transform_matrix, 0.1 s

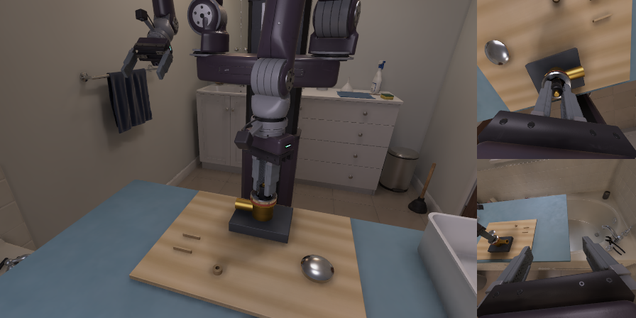R 256 -310 1164, 81 10 -58, 14 -99 2, 94. L 422 88 962, 0 0 -100, -47 -88 0, 21. Base. Camera 882 170 1240, -87 -27 -42, -30 95 1
right matrix: 0.574 0.140 0.807 0.256 0.098 -0.990 0.101 -0.310 0.813 0.021 -0.582 1.164; gripper: 0.094
left matrix: 0.884 -0.468 0.004 0.422 -0.468 -0.884 -0.004 0.088 0.005 0.001 -1.000 0.962; gripper: 0.021
base: 0.000 0.000 0.000

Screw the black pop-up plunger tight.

right matrix: 0.573 0.140 0.808 0.255 0.099 -0.990 0.101 -0.310 0.814 0.022 -0.581 1.164
left matrix: 0.862 -0.506 0.003 0.423 -0.506 -0.862 -0.003 0.088 0.004 0.001 -1.000 0.962; gripper: 0.013
